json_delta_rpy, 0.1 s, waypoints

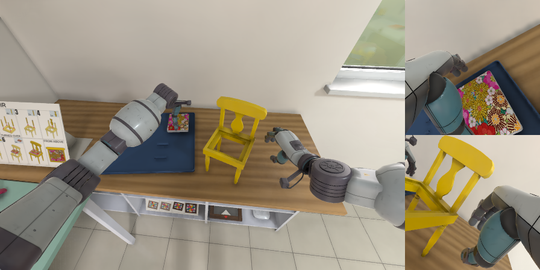R 633 -219 172, 51 11 -86, 83 20 52, 50, tips 21 22 154, 30 93 155, 6 94 154. L 900 226 67, 1 1 -100, -99 -14 -1, 119, tips 21 32 141, 30 -147 142, 6 -149 143. Base. Head 6 46. Camera 185 8 685, 69 7 -72, 10 -99 0

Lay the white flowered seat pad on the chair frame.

{"right": {"position": {"x": 0.4, "y": 0.4, "z": 0.0}, "rotation": {"roll": 0.0, "pitch": 0.1, "yaw": 0.2}, "grip": 0.43, "thumb": {"thumb_x": 0.1, "thumb_y": 0.6, "thumb_z": -0.5}, "index": {"index_x": 0.0, "index_y": 0.6, "index_z": 0.0}, "middle": {"middle_x": -0.2, "middle_y": 0.3, "middle_z": -0.3}}, "left": {"position": {"x": 1.1, "y": -1.0, "z": -14.0}, "rotation": {"roll": -0.2, "pitch": -0.2, "yaw": -0.3}, "thumb": {"thumb_x": 0.1, "thumb_y": 0.3, "thumb_z": -0.1}, "index": {"index_x": 0.0, "index_y": -0.5, "index_z": -0.2}, "middle": {"middle_x": -0.2, "middle_y": 0.8, "middle_z": -0.4}}, "base": {"forward": 0.4, "left": 0.3, "turn_left": 0.0}, "head": {"pan": -0.2, "tilt": 0.0}}
